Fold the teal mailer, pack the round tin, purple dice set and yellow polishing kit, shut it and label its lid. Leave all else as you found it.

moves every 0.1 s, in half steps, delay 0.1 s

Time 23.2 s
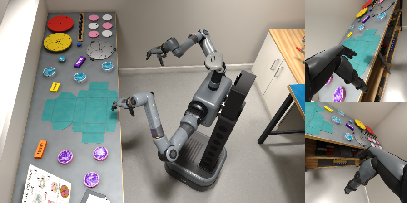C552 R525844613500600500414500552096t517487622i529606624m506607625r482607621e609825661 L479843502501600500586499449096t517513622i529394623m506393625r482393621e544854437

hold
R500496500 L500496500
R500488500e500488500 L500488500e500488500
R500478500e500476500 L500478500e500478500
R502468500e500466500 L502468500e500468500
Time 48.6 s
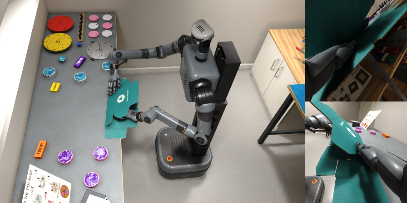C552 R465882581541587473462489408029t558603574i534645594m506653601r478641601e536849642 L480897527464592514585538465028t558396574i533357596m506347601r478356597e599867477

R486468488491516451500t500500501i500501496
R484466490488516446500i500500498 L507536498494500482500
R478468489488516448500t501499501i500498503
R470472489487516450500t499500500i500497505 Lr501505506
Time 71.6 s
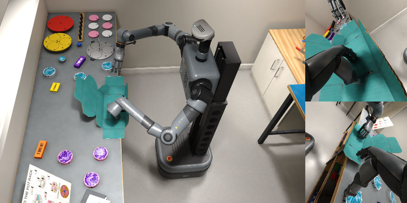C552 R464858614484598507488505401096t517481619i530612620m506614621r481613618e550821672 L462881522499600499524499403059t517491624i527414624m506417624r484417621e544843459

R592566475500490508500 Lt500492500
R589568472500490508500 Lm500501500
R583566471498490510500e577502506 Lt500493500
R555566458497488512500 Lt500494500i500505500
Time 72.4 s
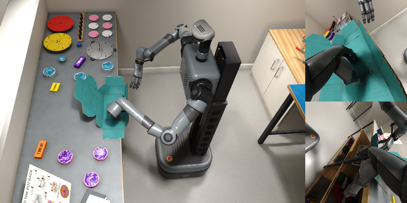C552 R490884598466594500504502400096t517481619i530612620m506614621r481613618e572827674 L462881521499600500524500403058t517491624i527414625m506418624r484417621e544843459

R429488489502506492500 Lt500496500
R436478476504512484500
R447472465506520477500r500501499 Li500503500
R454468458507526471500 Lt500496500
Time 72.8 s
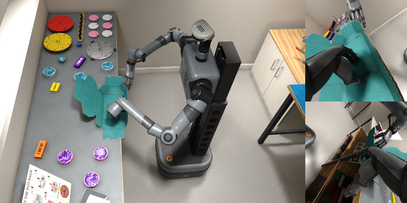C552 R476882595471596503500503400096t517481619i530612620m506614621r481612618e558832670 L462881521499600500524500403059t517491623i527414624m506418624r484417621e544843459

R459466457509528469500
R464466454509526471500
R470470452508524473500 Lt500497500
R482478457507518481500
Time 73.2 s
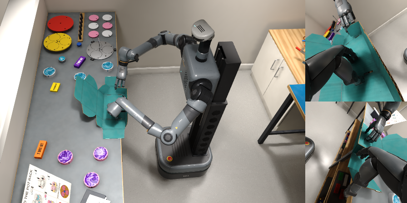C552 R469874587494599512482511402096t517481619i530612620m506613621r481613617e540833661 L462881521499600500524500403059t517491623i527414624m506418624r484417621e544843459

R496490464502508490500
R510500492i500502499
R519508533496500501500 Li500502501
R539512559493500502500i500502499 Lt499498501
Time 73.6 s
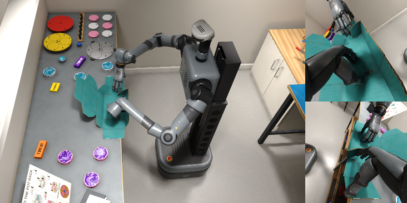C552 R469871580504599515476516404096t517481619i530611620m506614621r481614617e533833657 L462881521499600500524500403059t517491623i527414624m506418624r484417621e544843459

R568512559494500501500e591490559
R566508541494500501500 Lt499497500i500503500
R533506518i500499501 Lt500494500i500504500
R501504502 Lt500492500i500505500m500501500
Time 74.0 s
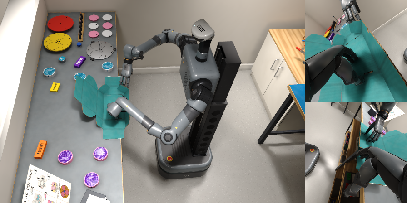C552 R482872592502600509475510404096t517481619i530613619m506614621r481614617e552831668 L462881521499600500524500403059t517491623i527414625m506417624r484417621e544843459

Li500505500
Lt500493500i500504500
Lt500494500
R507512504491506504500e531492516 Lt500495500i500503500
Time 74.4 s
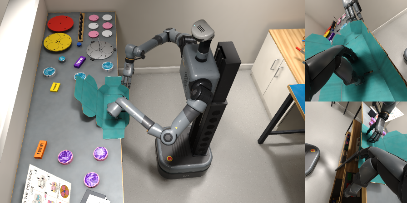C552 R482873592502600510475510404096t517481619i530612620m506614621r481614617e551831668 L462881521499600500524500403059t517491623i527414624m506418624r484417621e544843459

R530530511472514514500e593492531 Lt500496500m500500501
R548546514458522521500
R550564506451526523500 Lt499497501
R543580494449526525500
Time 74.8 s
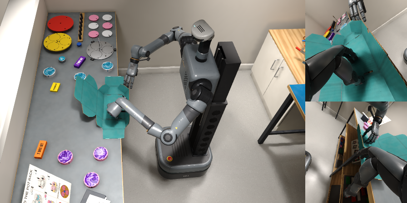C552 R488878593493599491466490406096t517481619i530612620m506614621r481614617e569831673 L462881521499600500524500403059t517491623i527414624m506418624r484417621e544843459

R532590485451528525500 Lm500499500
R521596482453528524500 Lt500496500
R496596483453528524500e571586402 Lt500494500i500503500
R471590483455526524500 Lt500493500i500504501m500500501
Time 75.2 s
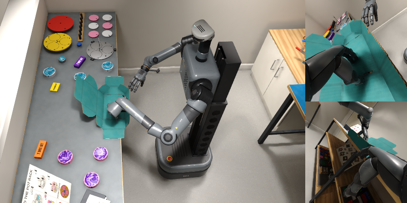C552 R496896590470586459455450426096t517481619i530612620m506614621r481614617e596841664 L462881521499600499524500403059t517491624i527414624m506418624r484417621e544843459

R455554483472516516500
R444518485 Lt500494500
R438504493
R439502496 Lm500501500
